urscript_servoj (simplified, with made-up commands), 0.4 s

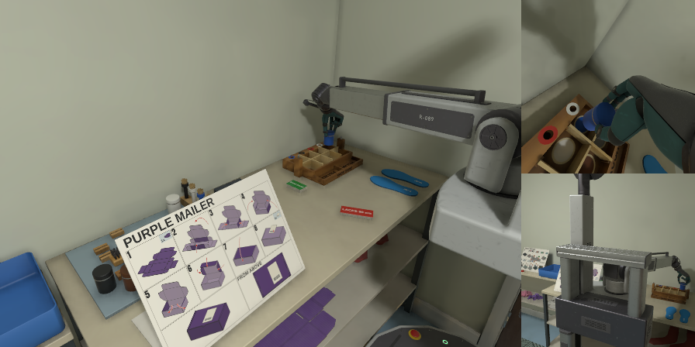R joints 18 84 270 -35 -71 73, 800 -333 123, -2 0 -100, 12 -99 0, 40, tips 15 18 122, 24 73 123, 6 72 122, -8 29 64, -17 31 56. Torso joints 706. Base. Camera -63 892 675, 66 -60 -46, -68 -73 -2
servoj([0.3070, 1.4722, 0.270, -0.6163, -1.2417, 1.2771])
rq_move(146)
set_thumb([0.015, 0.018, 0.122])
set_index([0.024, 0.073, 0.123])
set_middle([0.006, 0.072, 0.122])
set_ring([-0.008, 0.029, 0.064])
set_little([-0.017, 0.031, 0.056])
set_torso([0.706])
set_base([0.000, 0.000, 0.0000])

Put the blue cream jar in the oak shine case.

servoj([0.3065, 1.4145, 0.276, -0.6285, -1.1950, 1.3138])
rq_move(187)
set_thumb([0.015, 0.033, 0.119])
set_index([0.023, 0.065, 0.122])
set_middle([0.006, 0.065, 0.120])
set_ring([-0.008, 0.029, 0.063])
set_little([-0.016, 0.031, 0.057])
set_base([0.000, 0.000, 0.0001])
